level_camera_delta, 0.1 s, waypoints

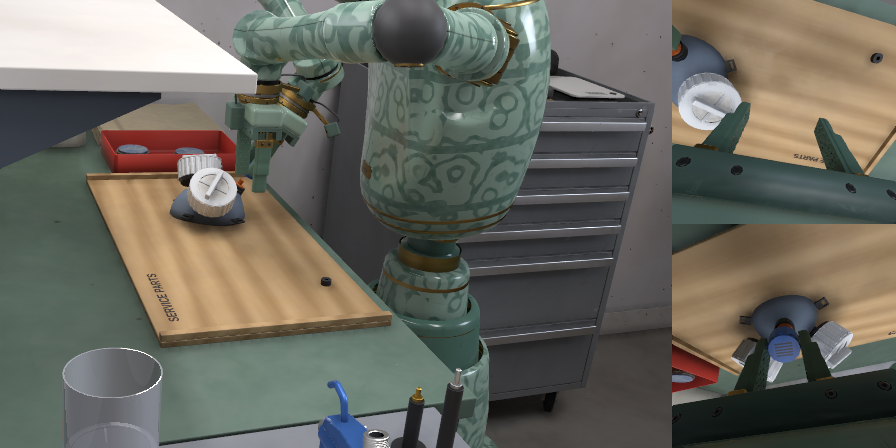R -96 469 1483, -47 87 -16, 32 0 -95, 34. L -85 432 1318, -1 100 0, 39 0 -92, 75. Base. Camera 570, 4 35 93, 99 -11 0

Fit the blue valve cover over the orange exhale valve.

R493514496499504500488 L500500501 B500500500
